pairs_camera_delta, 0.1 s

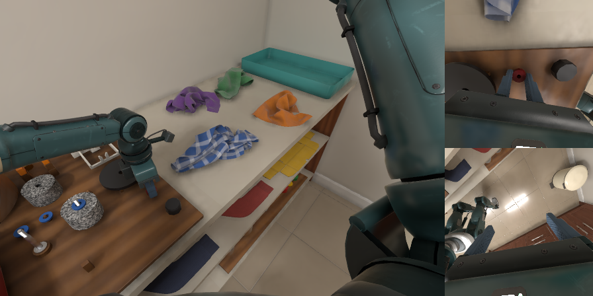R 447 -93 311, 2 76 65, 89 -30 33, 110. L -195 110 572, 1 75 66, 53 56 -64, 27. Base. Camera 1330, 0 -75 -66

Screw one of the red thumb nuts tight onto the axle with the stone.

R: position x=-4 y=-3 z=-16 rotation rx=-3.5 ry=+7.9 rz=-2.0 | L: position x=-7 y=-14 z=-12 rotation rx=+0.5 ry=-2.3 rz=-2.0 grip=-26
